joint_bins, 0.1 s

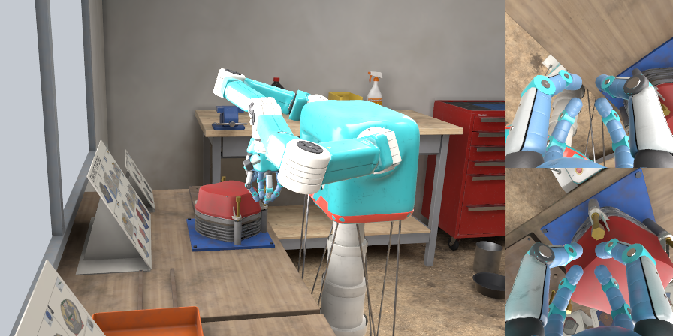R joints 103 36 -77 125 102 -82 92, 285 -47 1002, 2 -1 -100, 96 28 1, 23, tips 0 -18 123, 18 0 123, 0 18 123, -19 0 124. L joints 78 59 -54 133 -78 100 95, 317 189 1016, -1 1 -100, 100 7 -1, 25, tips 0 19 123, 19 0 123, 0 -20 123, -19 0 123. Torso joints 428. Base. Camera 600 1528 1469, -18 -95 -26, -98 17 3

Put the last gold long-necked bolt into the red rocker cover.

123 138 129 130 127 126 106 47 128 128 128 128 128 128 128 128 128 128 128 128 132 119 125 126 127 128 142 50 128 128 128 128 128 128 128 128 128 128 128 128 128 128 128 128
